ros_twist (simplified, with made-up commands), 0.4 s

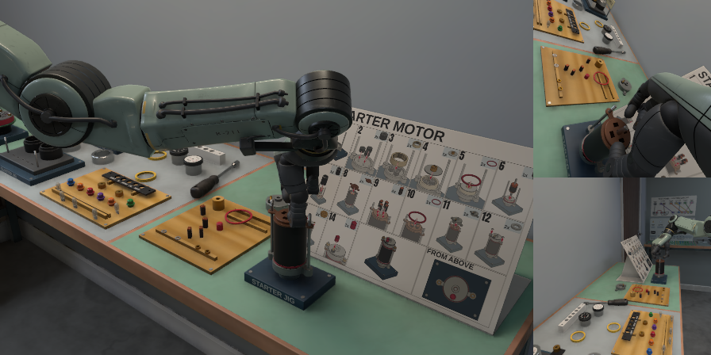R 713 111 141, 0 4 -100, -21 98 4, 28, tips 22 24 129, 22 89 130, 8 52 90, -13 48 79. Base. Camera 764 -689 580, -10 90 -42, 99 11 -1

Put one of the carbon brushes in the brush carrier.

twist: {linear: {x: -0.001, y: 0.000, z: 0.039}, angular: {x: 0.00, y: 0.00, z: 0.00}}
gripper: {position: 0.028}
thumb: {thumb_x: 0.000, thumb_y: 0.000, thumb_z: 0.000}
index: {index_x: 0.000, index_y: 0.000, index_z: 0.000}
middle: {middle_x: 0.000, middle_y: 0.000, middle_z: 0.000}
ring: {ring_x: 0.000, ring_y: 0.000, ring_z: 0.000}
cmd_vel: {linear: {x: 0.000, y: 0.000}, angular: {z: 0.000}}
